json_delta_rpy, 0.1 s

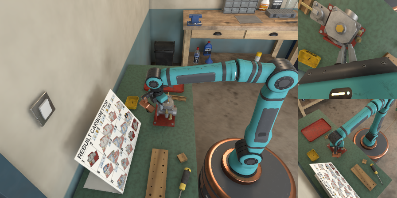R 617 127 123, -9 -15 -98, -87 48 0, 8. Camera 338 846 871, 33 -67 -66, -91 -41 -4

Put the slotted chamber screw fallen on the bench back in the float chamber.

{"arm": {"position": {"x": 0.0, "y": 0.0, "z": -1.0}}}
